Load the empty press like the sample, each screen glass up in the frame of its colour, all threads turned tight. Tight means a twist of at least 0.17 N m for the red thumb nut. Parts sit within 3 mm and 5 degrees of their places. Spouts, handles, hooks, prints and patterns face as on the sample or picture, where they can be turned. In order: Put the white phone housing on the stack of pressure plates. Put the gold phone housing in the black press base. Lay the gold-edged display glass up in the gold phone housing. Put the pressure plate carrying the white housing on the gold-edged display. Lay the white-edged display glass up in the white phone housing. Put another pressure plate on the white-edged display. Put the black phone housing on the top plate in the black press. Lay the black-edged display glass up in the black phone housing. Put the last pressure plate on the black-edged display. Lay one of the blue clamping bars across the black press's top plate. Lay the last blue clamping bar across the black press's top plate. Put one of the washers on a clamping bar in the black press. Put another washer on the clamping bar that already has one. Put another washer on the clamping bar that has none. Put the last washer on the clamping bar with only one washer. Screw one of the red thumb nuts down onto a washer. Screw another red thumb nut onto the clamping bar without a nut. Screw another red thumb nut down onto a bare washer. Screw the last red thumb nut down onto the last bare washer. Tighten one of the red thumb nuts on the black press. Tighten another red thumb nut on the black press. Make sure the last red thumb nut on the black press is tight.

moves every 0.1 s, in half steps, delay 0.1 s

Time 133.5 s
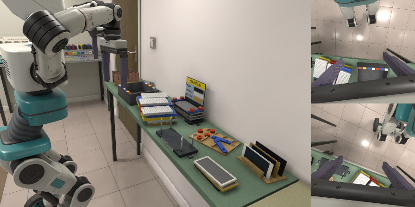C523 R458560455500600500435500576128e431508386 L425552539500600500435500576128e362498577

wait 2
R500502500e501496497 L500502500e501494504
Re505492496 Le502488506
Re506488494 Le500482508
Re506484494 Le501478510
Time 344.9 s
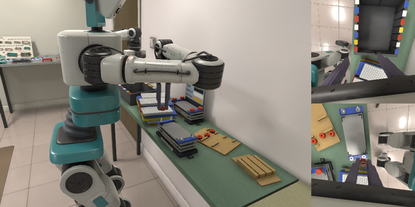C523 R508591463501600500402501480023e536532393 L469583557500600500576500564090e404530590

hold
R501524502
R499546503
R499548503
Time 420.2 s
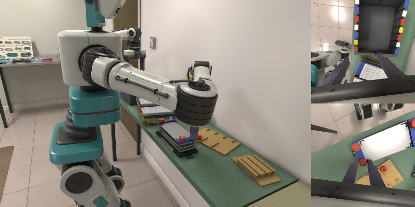C523 R539605430499600500497500600031e522541357 L469583557500600500576500564090e404530590

R500500500500384500500
R500500500500386500500
R500500500500400500500
R500500500500420500489
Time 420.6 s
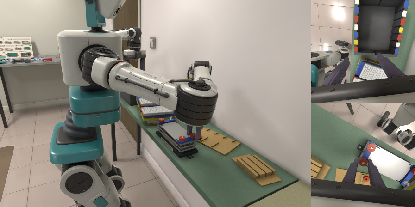C523 R539605430499600500423500563031e522541357 L469583557500600500576500564090e404530590

R500500500500450500500
R500500500500478500500
hold
hold
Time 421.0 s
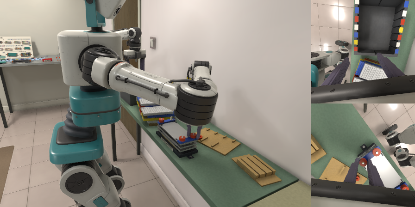C523 R539605430500600500407500536024e522541357 L469583557500600500576500564090e404530590

R500500500500500500500
hold
R500500500500500500493
R500500500500500500504
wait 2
R500500500500532500500
R500500500500568500500
R500500500500594500500e500494500
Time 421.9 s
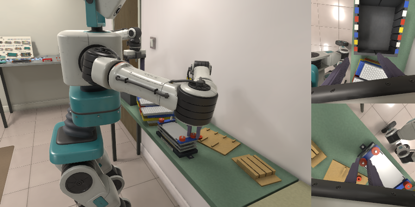C523 R539605430499600500414500551024e522541357 L469583557500600500576500564090e404530590

R500500500500608500500
R500500500500616500500
R500500500499618498500
R500500500498618501500
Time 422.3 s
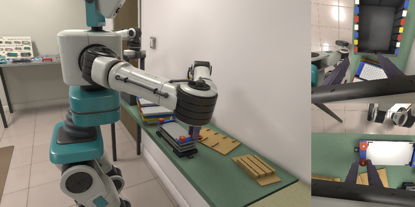C523 R539605430499600500478500598024e522541356 L469583557500600500576500564090e404530590

R500500500498618501500
R500500500498618501500
R500500500498618501500
R500500500498618501500
